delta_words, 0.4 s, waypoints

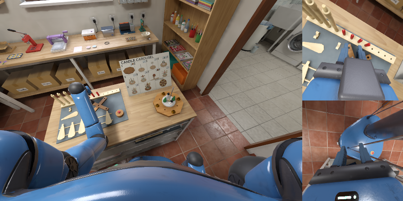R 217 801 -25, -2 94 -34, -80 -22 -56, 40. L -491 598 476, -37 81 46, 78 0 63, 28. Base. Camera 1498, 0 82 58, 100 0 0

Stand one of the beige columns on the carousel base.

R right 0 L left 93 down 13 near 3 tipnear 1 ccw 6 tipright 1 B500500500
